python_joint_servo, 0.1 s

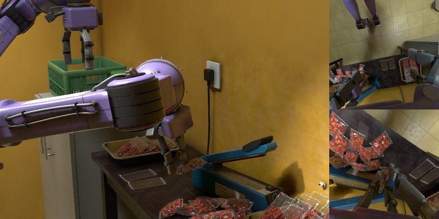R joints 128 68 -84 105 87 -73 50, 666 -78 121, 27 10 -96, -29 96 2, 15. L joints 160 80 -81 111 -52 107 -110, 468 140 374, 0 0 -100, 0 100 0, 128. Torso joints 259. Camera 131 -1220 586, 38 89 -24, 92 -40 -2
right.servo_j([2.231, 1.186, -1.461, 1.830, 1.522, -1.277, 0.876])
right.gripper.move(0.015)
left.servo_j([2.788, 1.402, -1.409, 1.934, -0.916, 1.862, -1.918])
left.gripper.move(0.128)
torso.move(0.259)

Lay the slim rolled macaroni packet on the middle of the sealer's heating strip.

right.servo_j([2.179, 1.290, -1.444, 1.844, 1.497, -1.207, 0.729])
left.servo_j([2.787, 1.402, -1.410, 1.935, -0.917, 1.862, -1.919])
